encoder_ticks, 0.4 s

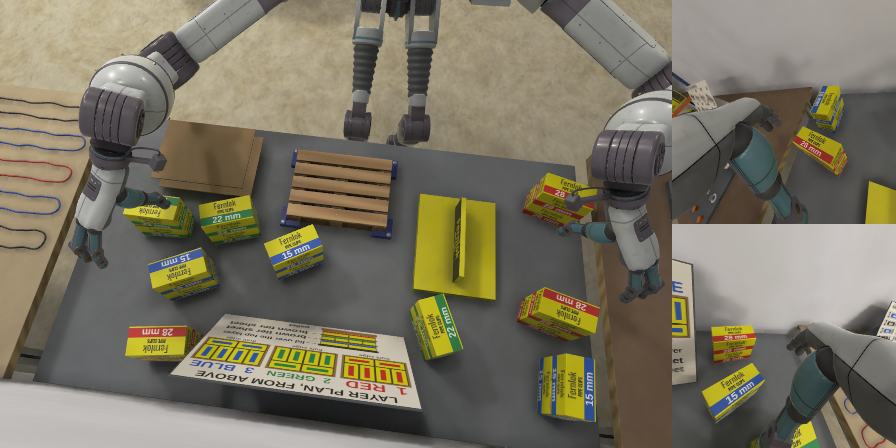R joints 81 54 -13 98 39 -100 47, 789 -553 225, 6 10 -99, 78 -62 -1, 119, tips 21 -23 146, 30 138 149, 6 139 149. L joints 104 51 -50 105 44 -110 73, 794 357 233, -1 0 -100, -75 -66 1, 119, tips 21 23 146, 30 -137 148, 6 -139 149. Torso joints 310. Camera 1075 -135 1037, -38 -2 -93, -6 100 1
2964,2664,1903,3158,2488,906,2582,119,21,-23,146,30,138,149,6,139,149,3233,2632,1483,3246,2545,791,2881,119,21,23,146,30,-137,148,6,-139,149,310

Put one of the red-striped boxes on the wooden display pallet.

3054,2565,1819,3057,2325,876,2739,119,22,-14,149,30,131,150,6,136,150,3300,2578,1338,3130,2528,765,3083,119,21,23,147,30,-139,149,6,-139,149,312
